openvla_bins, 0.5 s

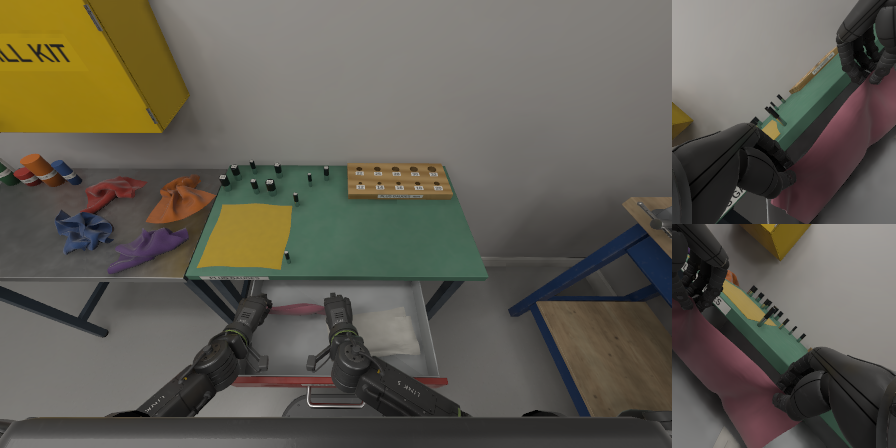R -14 227 687, -8 24 97, -17 -96 23, 0, tips 13 36 103, 18 48 105, 3 49 105, -10 44 102, -24 46 92. L -185 228 688, 9 25 96, -19 95 -23, 0, tips 13 -34 103, 18 -45 105, 3 -47 105, -11 -41 103, -23 -42 92. Base. Head 0 52. Camera 1497, 0 -61 -79

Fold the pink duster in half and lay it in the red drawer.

127 151 128 119 133 133 0 128 128 128 128 128 128 128 128 128 128 128 128 128 128 128 128 150 128 119 123 124 0 128 128 128 128 129 128 128 128 128 128 128 128 128 128 128 128 128 128 128 128
